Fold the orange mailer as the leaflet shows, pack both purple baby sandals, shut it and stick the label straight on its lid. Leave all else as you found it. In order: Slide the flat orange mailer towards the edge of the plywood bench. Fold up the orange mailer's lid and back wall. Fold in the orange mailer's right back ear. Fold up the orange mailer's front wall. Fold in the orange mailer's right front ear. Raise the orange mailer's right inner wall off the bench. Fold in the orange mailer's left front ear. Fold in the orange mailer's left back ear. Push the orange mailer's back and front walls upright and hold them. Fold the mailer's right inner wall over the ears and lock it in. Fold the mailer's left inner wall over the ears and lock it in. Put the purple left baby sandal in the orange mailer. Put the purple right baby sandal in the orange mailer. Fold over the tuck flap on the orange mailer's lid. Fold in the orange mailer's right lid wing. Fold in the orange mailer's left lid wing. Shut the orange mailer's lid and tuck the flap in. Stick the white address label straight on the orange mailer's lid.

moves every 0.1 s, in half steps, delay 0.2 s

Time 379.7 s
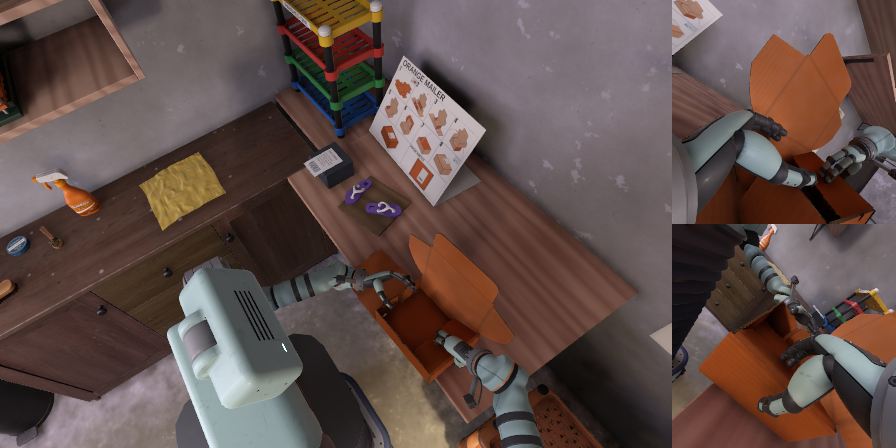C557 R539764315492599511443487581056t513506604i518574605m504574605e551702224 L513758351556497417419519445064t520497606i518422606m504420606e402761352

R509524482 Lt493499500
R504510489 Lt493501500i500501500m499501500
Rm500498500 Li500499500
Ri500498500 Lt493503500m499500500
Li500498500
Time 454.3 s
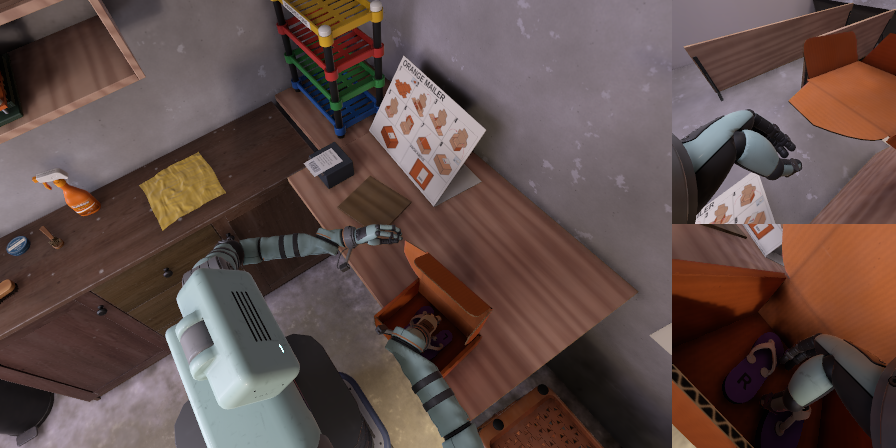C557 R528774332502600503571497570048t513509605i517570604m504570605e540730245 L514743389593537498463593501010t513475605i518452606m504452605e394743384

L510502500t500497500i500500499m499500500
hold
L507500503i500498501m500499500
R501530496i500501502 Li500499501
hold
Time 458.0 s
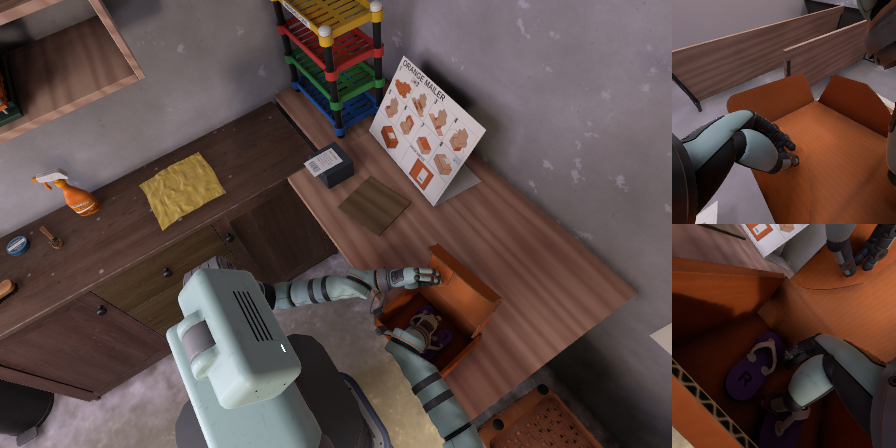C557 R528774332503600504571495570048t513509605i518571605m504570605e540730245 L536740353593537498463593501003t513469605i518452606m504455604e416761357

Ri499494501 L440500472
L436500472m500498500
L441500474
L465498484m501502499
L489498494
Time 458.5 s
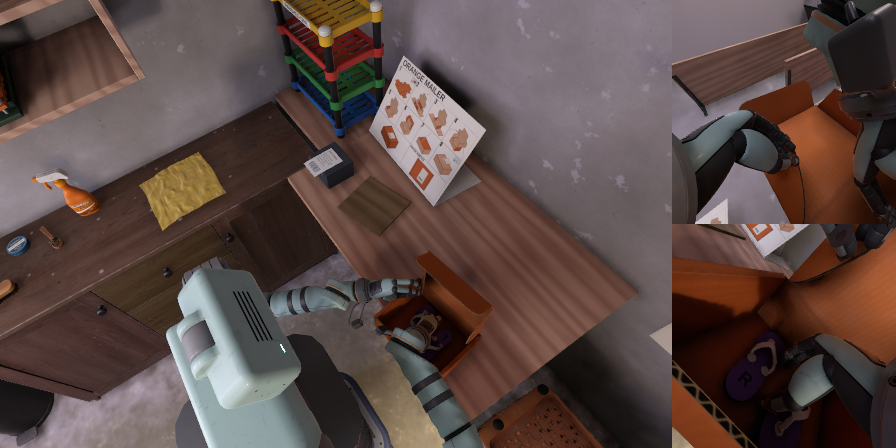C557 R528774332503600504571495570048t513509605i518571605m504570605e540730245 L520740346593537499463593501005t513469605i518453605m503451606e402762351

hold
Ri499492501
hold
hold
Ri500493500 L500500502
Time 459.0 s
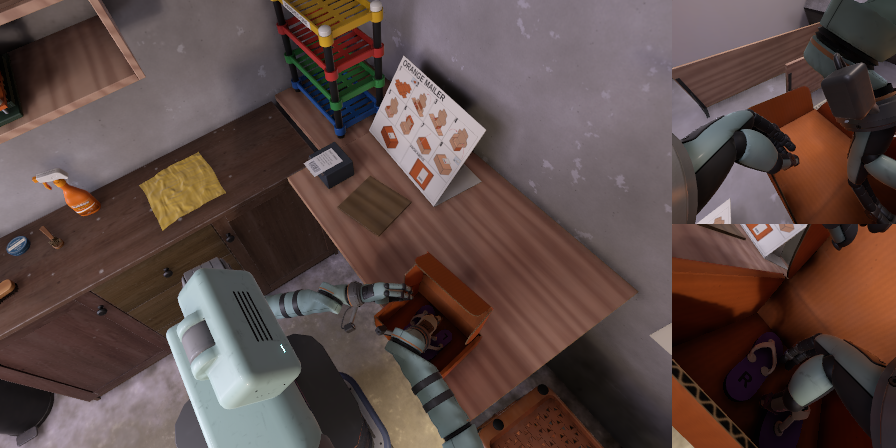C557 R528774332503600504571495570048t513509605i517570606m504570605e540730245 L517740344593537498463593501004t513469605i518453605m504452606e397761349

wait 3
R499524494i500493500
hold
hold
Ri500492500
R499520494t500498500i500494501m500502500 L500500500500502502500
R499488494491494506500i500495501 L489506504506522513500
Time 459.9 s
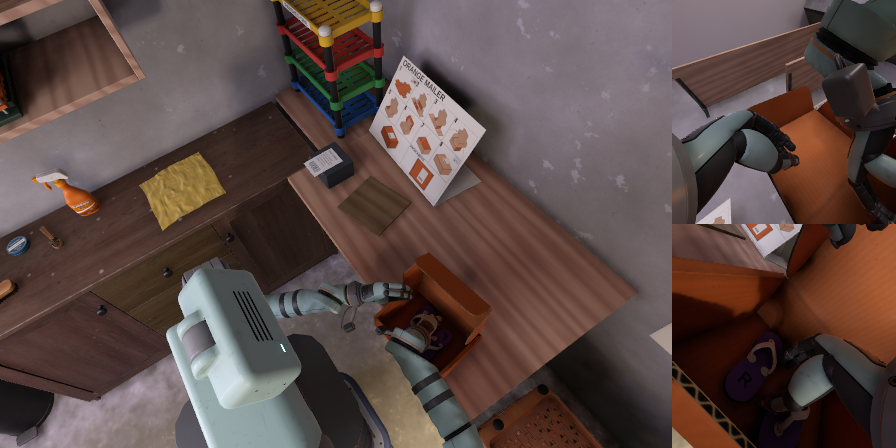C557 R528774332503600504571495570048t513509605i518570605m504570605e540730245 L517740345593537498463593501004t513469605i518453605m504452606e397761349

R499446492491488506500e525462502 L475512508513546526500
R494408489494488503500i500499500e533444501 L469514511516556534500
R486396478496490503500i500505500 L466514512516558536500
R480398467498492502500 L465514508516556536500
R475406460498494500500i500505500 L471514509516552534500
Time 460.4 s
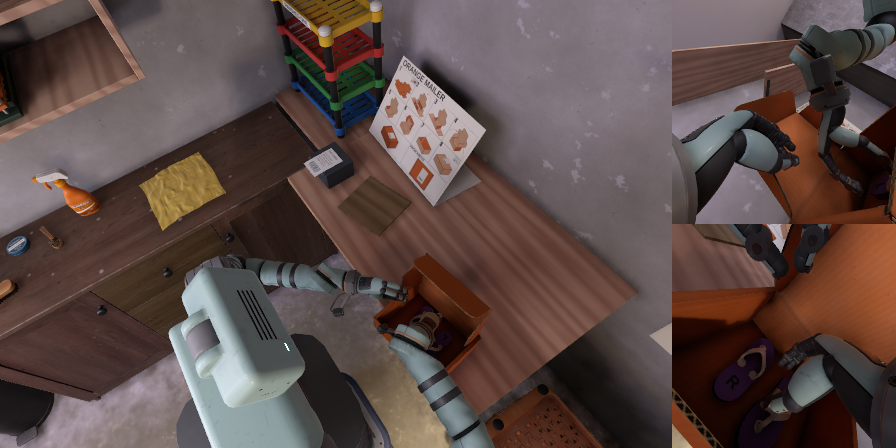C557 R528764331500600501567499575048t513508605i518565606m504572605e544724245 L513743345582553477451585520004t513469605i518453605m504452606e396747381

R468410455500496500500 L478516514514546532500
R461412450 L485522519513538528500
R462408456498502500500 L497528519509526519500
R470402469498504500500 L511534518
R484396489498508500500 L513526514501504504500
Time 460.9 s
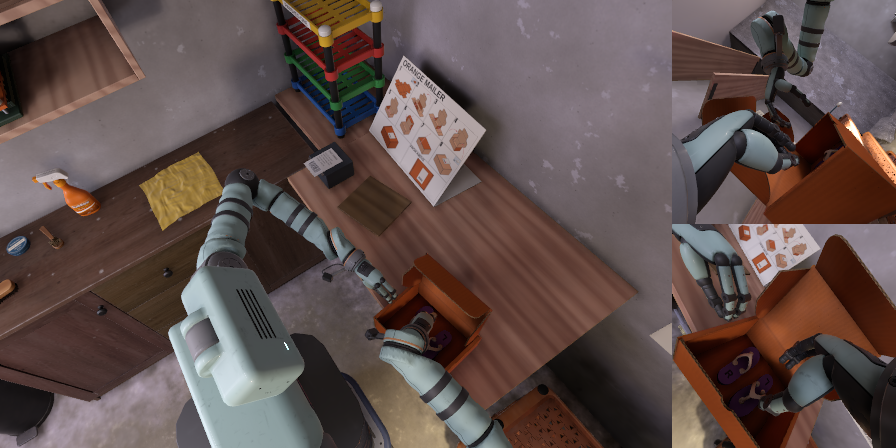C557 R520739320500600501563499578051t513508605i518571606m504572605e550709243 L505749348548576456446565554004t513469605i518453605m504452606e416697412

R499392506498514500500 L505512505
R507388517498516500500
R511388518500516500500e489396518
R525418526500514500500e491444516 L499496496
R545462537500508502500e498502513
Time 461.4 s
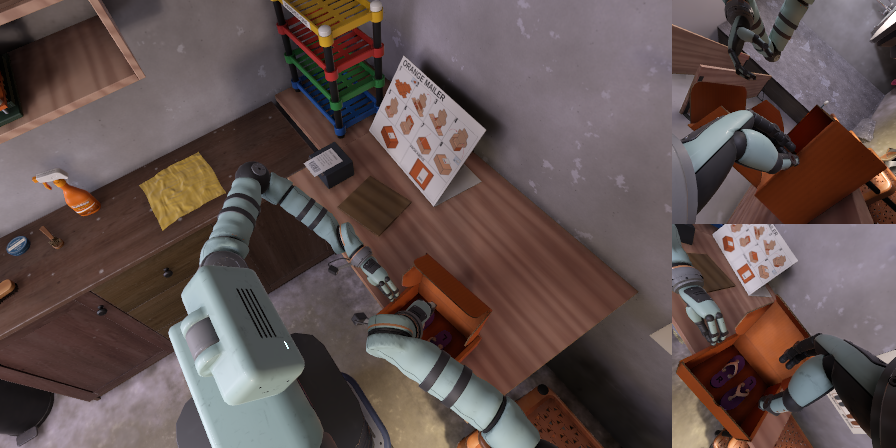C557 R518712319500600500570500571052t513508605i518572606m504572605e553678249 L507755351542579455446562557004t513469605i518453605m504452606e423695412

R561492547498504502500e503534516
R565502550498504500500e502544522
R565502550500504500500
R563502548500504500500
R563504548
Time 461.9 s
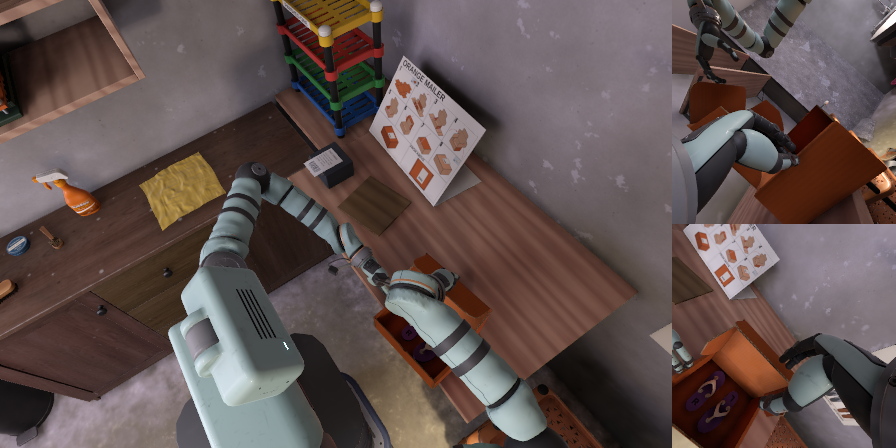C557 R530701330498600498575503566052t513508605i518572606m504572605e552675254 L507755351542579455446562558004t513469605i518453605m504452606e423695412

R563502548500502500500e492536536
R546502535
R520502513
R504500499
hold
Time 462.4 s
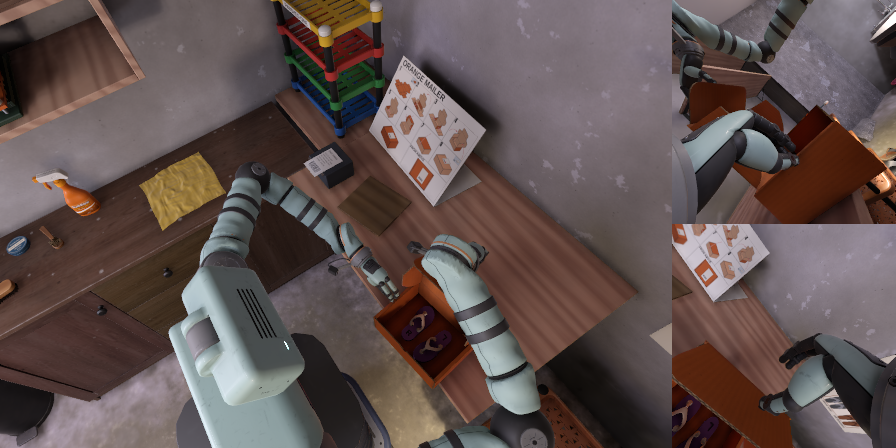C557 R546702343496600497577505564052t513508605i518572606m504572605e550682262 L507755351542579455446562558004t513469605i518453605m504452606e423695412

hold
hold
hold
R499498496 L497496496
R499496494 L497496494
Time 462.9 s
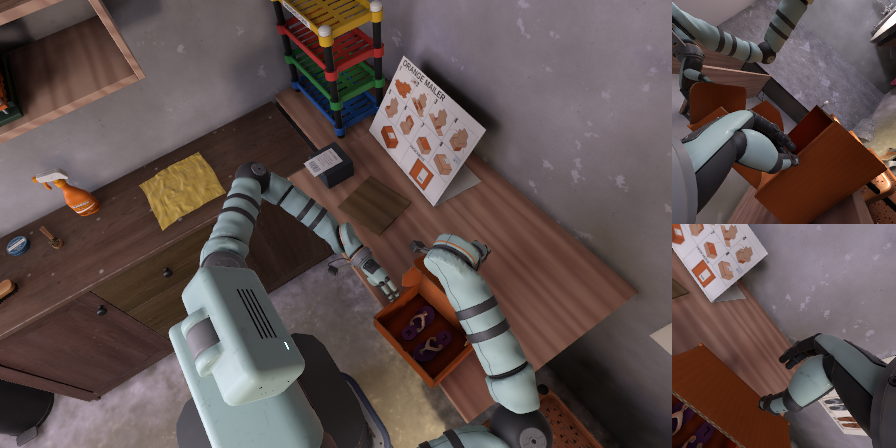C557 R547702344497600497577504564052t513508605i518572606m504572605e550683262 L507755351542579455446562558004t513469605i518453605m504452606e423695412

hold
hold
hold
R495526493500502500500 L499508496
R489552486 L497518494
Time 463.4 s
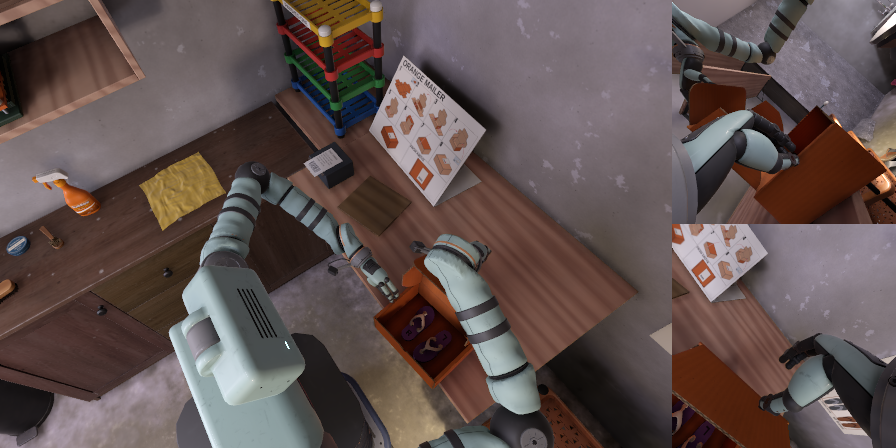C557 R547702343497600497577504564052t513508605i518572606m504572605e550683262 L506755351542579455446562558004t513469605i518453605m504452606e422695412

R480556477 L497518494
R467548471502500500500 L497516496
R464550468502500498500e503538479 L499516494
R466552469504500497500 Li500501500m500504500
R464550470505500495500 Li499502499m500506499
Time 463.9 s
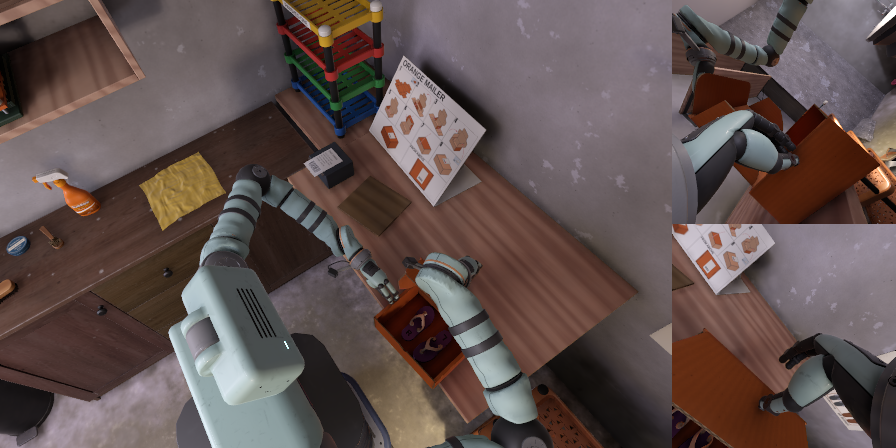C557 R542713339498600498578503563052t512507605i518572606m504572605e552689258 L506757351543578455447562557006t513469605i518452605m503450606e422698412

R462546466505500493500 Li499503499
R459546464507500491500t501500500 Lm500507499
R461546464508500488500
R464550468510500488500t501502500 Li500503500m501508499
R469554473510500488500t501503500 Li500503500m501509499
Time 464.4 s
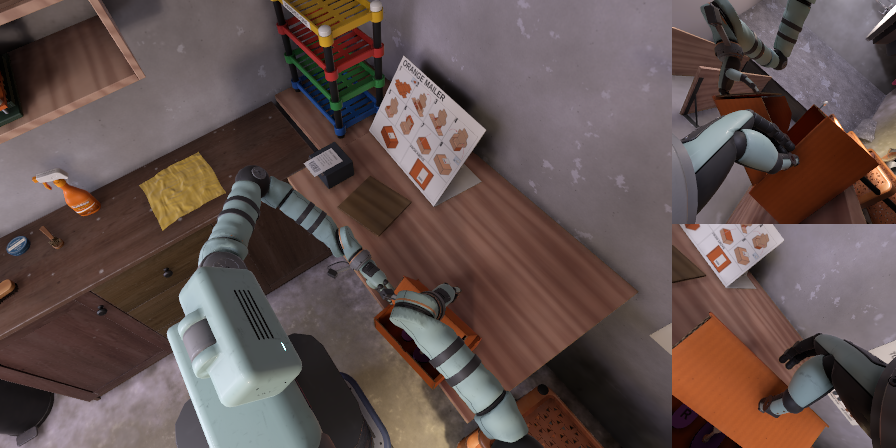C557 R532726331504600503578495563054t512505604i518572606m504572605e552697252 L506757350543578455447563557006t513469605i517451605m503449605e422698412

R472558476510500488500t501505500 L502514498i500504499
R476558480510500486500 Lm501510498
R483550485511500484500t501506500
R488542488513500484500t502506500 Lm501510497
R488536488515500481500 L500516498503502504500m500511496
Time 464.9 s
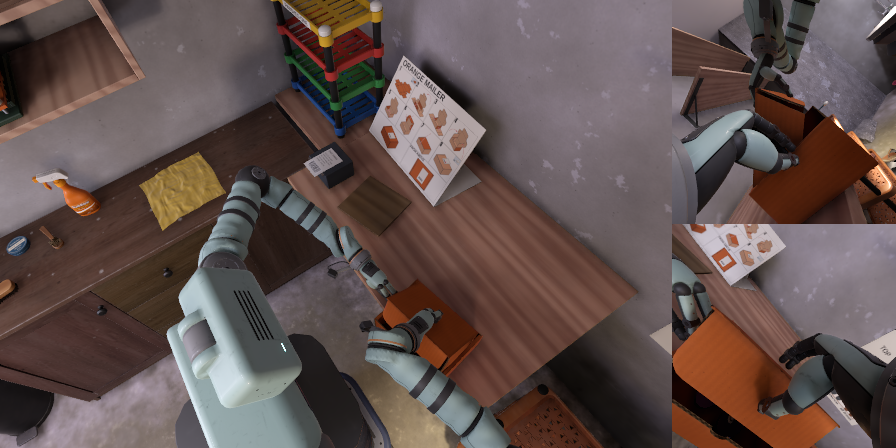C557 R523742323516598513576479562055t512505604i518572606m504572605e549712248 L506757350544578455447563557005t513469605i517453606m503450606e423698412

R488530488515500481500
R493518493t501505501 Li500503499m500512496
R498506498i500499499 L502516498m501512496
Ri500498499m500498499 Li501502499
Rt501506500i500499500 Lm501513495
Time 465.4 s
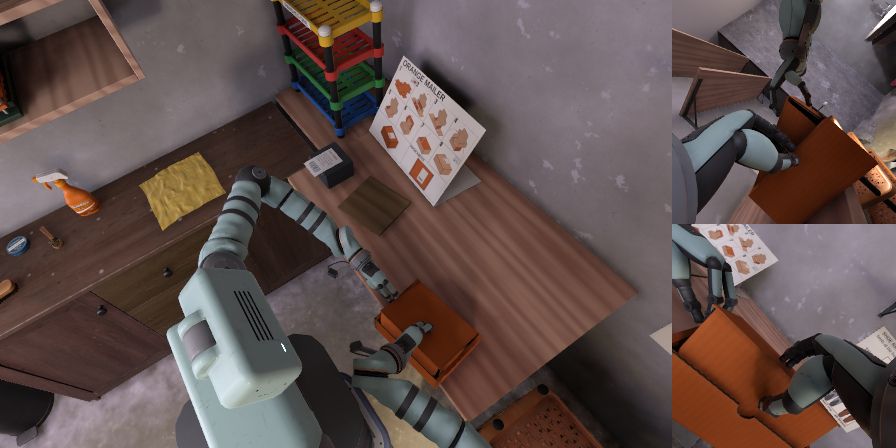C557 R520750321528593523572463559054t513507604i518573606m504574606e546719246 L506757350543578454448563558005t513469605i517453605m503450606e423698412

R500502500502500498500t501506500m500498500 Lm501513495
R490506491503498495500t500502500m500500501
R481512483503496495500t500499500i500501500m500501501
R481520485502496498500t500496500m500501500 Lm501513495
R484528489t500495500i500501500m500501500 Li499501500m501514494
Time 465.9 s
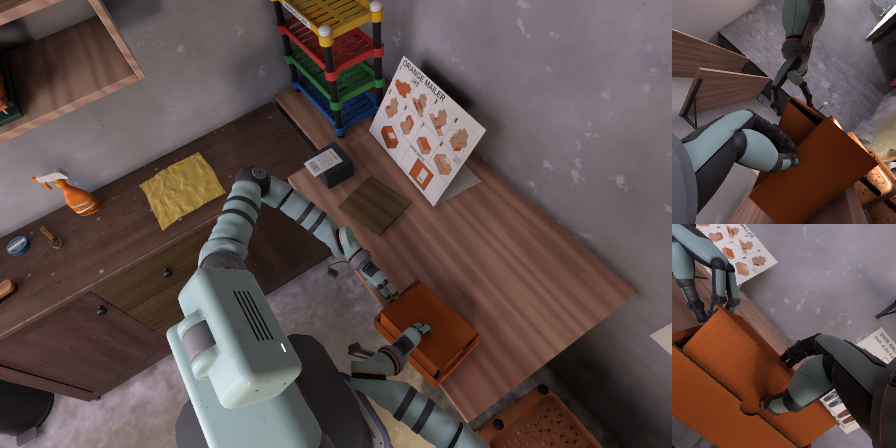C557 R519750320530592525571461559053t512509605i518574606m503575606e545721245 L506757350543578454448563558004t513469605i518454605m503451606e423698412

R490530491500498500500e496506499
R495528497e500500502 Lm501515493
R498526498i500498500m500498500e498502500
R500522498e498504500 L500512498m501516492
R500512498i500499500m501497500 L500488498503494504500i500500501
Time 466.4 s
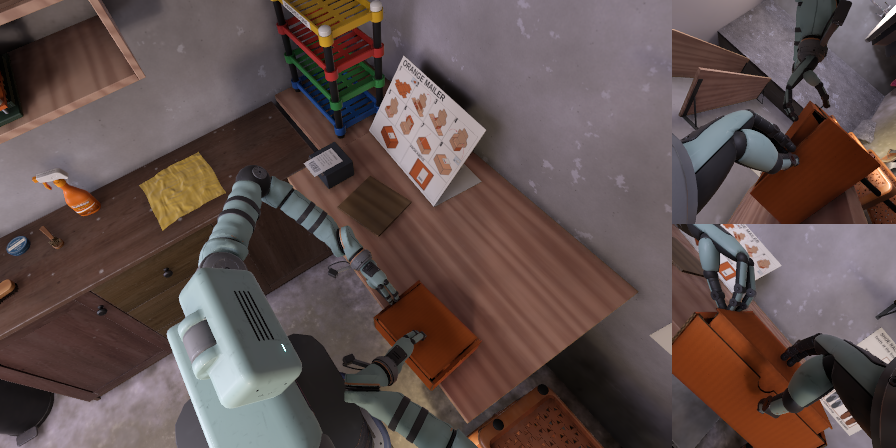C557 R515758317531591527569459560060t512504605i518577605m503578606e543724244 L506757350543578454448563558004t513469605i518454605m502451606e423698412

R500504502502500498500 L503466504500488502500i500499500
R499508504515500483500 L509462539499476494500i500499500m502504497
R499514508527500469500m500497500e475534496 L513478579498464486500m500492504
R509510515522500474500e484520503 L517488599497458482500i500499500m500489505
R520506523510500486500e502490514 L516492605499458482500
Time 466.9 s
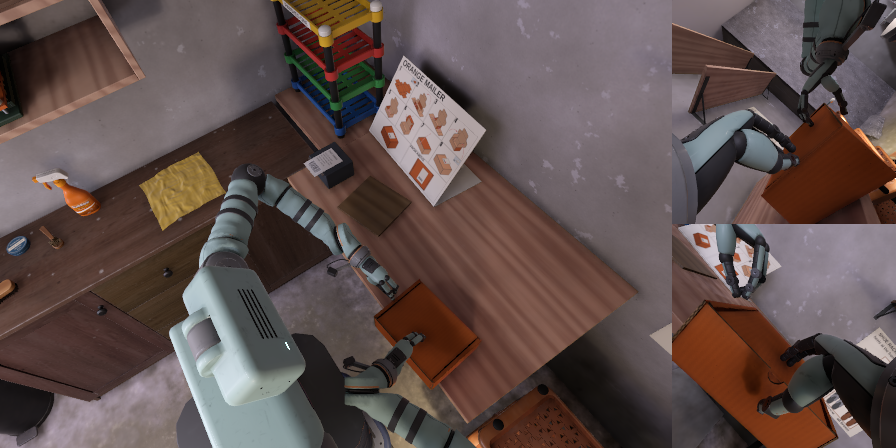C557 R516761318539586534565449556059t512504605i518576605m504577605e541729244 L508752356551577461442564551000t513469605i517454605m504464600e414699412

R533502529503500495500e513474518 L497496602499460482500
R538500530m500500501e517468517 L474496596497464484500m500498501
R537500528e517470517 L451498592498468486500
R535498528t500501500m500499500e515470518 L435498586500472488500
R535498528e513470518 L429500583500474488500e432494479
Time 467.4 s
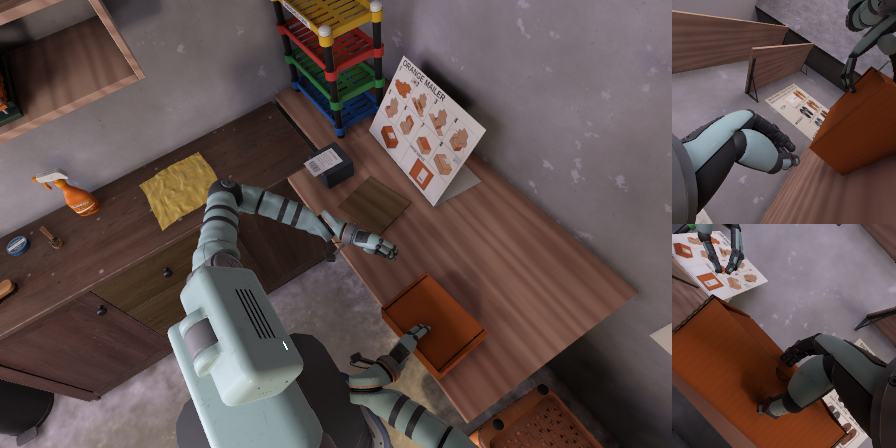C557 R522762325547579540559438552060t512504605i518576605m504576605e542725247 L508750381570568479438573530003t513469605i517453605m504454605e399706408

R535496527e511468516 L429500581500474488500
R527488514495500507500e514468508 L429500581500474488500
R519474503492500512500e516464499 L429498583500474488500
R512460500491500510500e518462497 L429498583498474488500
R508448501493500507500e514462500 L429500581498474488500
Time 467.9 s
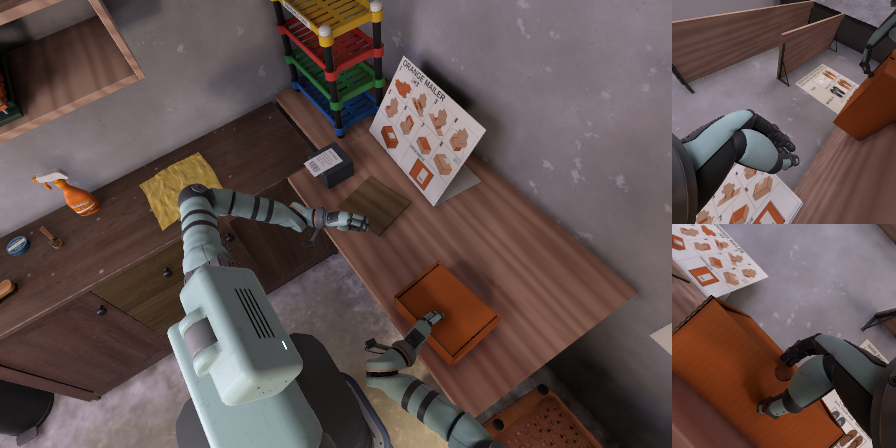C557 R531761332545580539561440553059t512504605i518576605m504576605e546717251 L490750405580560497441580514003t513469605i517453605m504453605e381703403

R505444503493500507500e512464500 L429504581500474488500
R511446502493496507500e517452493 L431508583500474488500
R534464494495470505500t500499500e529408457 L431512583500474488500
R556484484496442503500e530376416 L431512581498474488500
R565488479496428501500e515382400 L430512579498474490500
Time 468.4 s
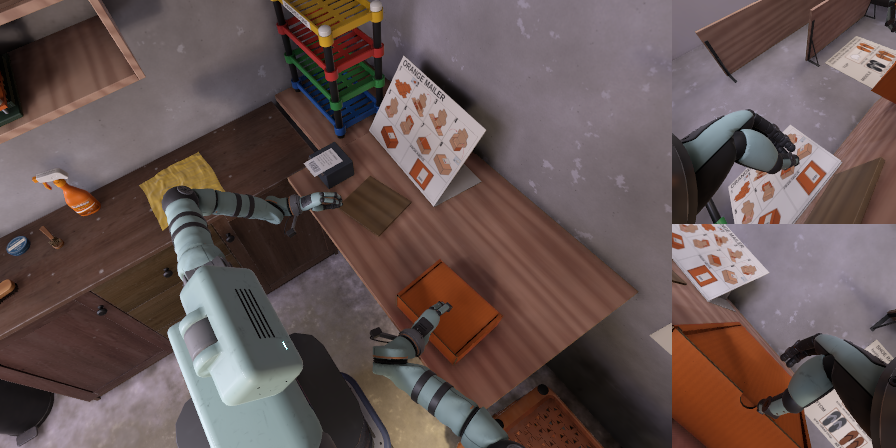C557 R534749333538586533564450558059t512504605i518576605m504575605e550706250 L471751429585551516448586500003t513469605i517453605m504453605e374700400

R567488476496424501500e500412407 L430512579500472490500
R567490476494424501500 L431514581500472488500
R567492478494424501500 L431514583498472488500
R569494478492424501500 L431514585498472488500
R573498473492426499500 L436514576498474488500
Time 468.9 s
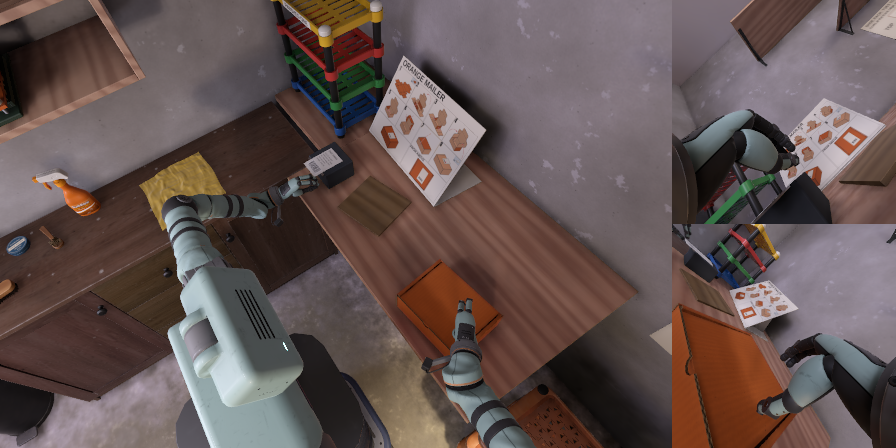C557 R550746330511588546518453586060t512503605i518576605m504575605e554681227 L451755452583542536459590488003t513469605i517453605m504453605e372706397

R573498473492426501500 L461506545
R563494479494432503500 L488500514500494498500
R536492488498458502500
hold
hold
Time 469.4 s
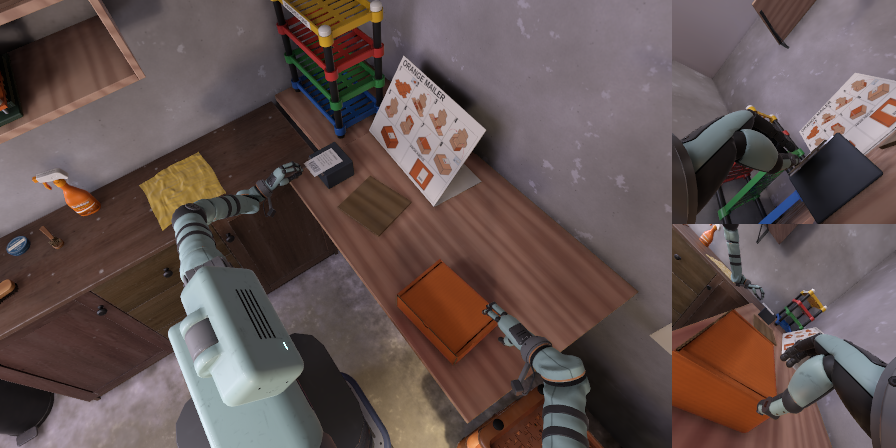C557 R568744325481591538458458581060t512503605i518576605m504575605e554693230 L439757468579537548468593481003t513469605i517453605m504453605e375714396

hold
hold
hold
hold
L500496498
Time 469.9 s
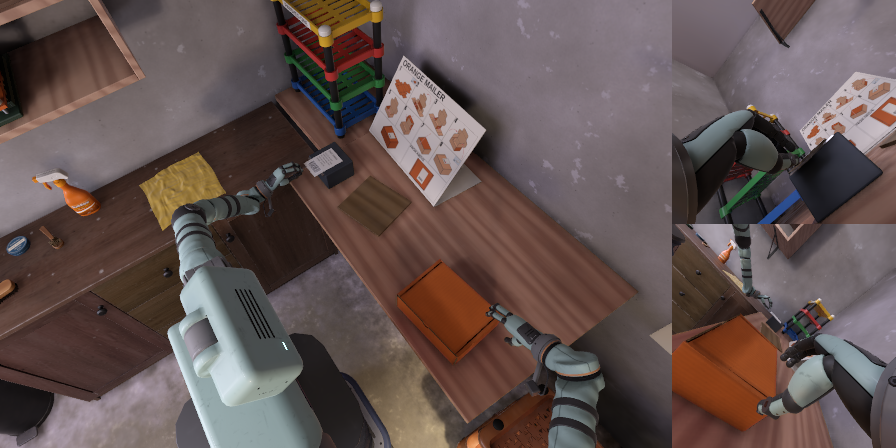C557 R569744324479591536454458578060t512503605i518576605m504575605e554693233 L439758468579537549468593480003t513469605i517453605m504453605e374714396

hold
hold
Rt500504500i500495500m500495500 L508500499t500505499i500495500m500494500
L518504499t500510499i500489500m500489500
Ri500495500m500495500 L523504502i500490500
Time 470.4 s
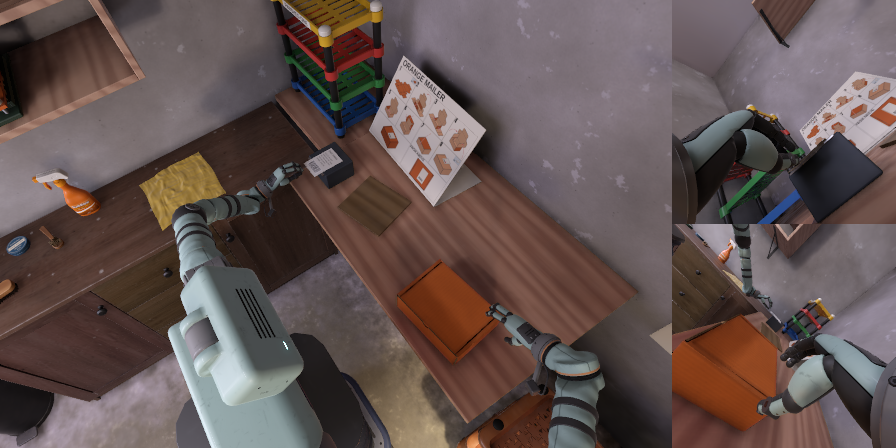C557 R569744325478591536454458578060t512503605i518576605m504575605e554693233 L439758469579537549468593480003t513469605i517453605m504453605e375714396

Rt500504500i500495500m500495500 L523502504t500507500
Rt500504500i500495500m500495500 L522502508
Rt500504500i500495500m500495500 L522498510
Rt500504500i500495500m500495500 L522498510
Rt500504500i500495500m500495500 L520498511
